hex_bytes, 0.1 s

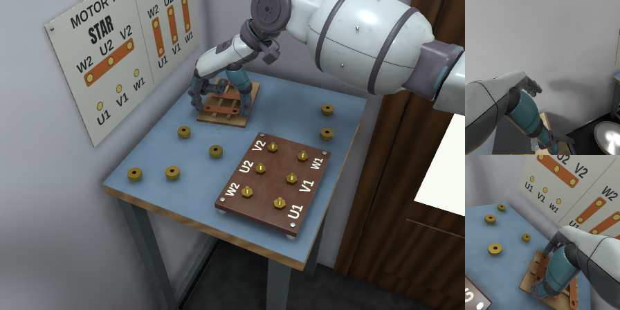R -47 542 678, -1 100 0, -98 -1 21, 53, tips 22 8 153, 21 108 155, 8 54 91. L -297 241 91, 0 100 0, 90 0 -43, 119, tips 21 13 152, 30 -130 154, 6 -130 154. Base. Camera 570, -3 71 70, 100 4 0

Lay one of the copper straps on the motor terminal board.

800800800800800800B048008008008008008008007FF7E4800800800800800800000800800800800800800800800800800800800
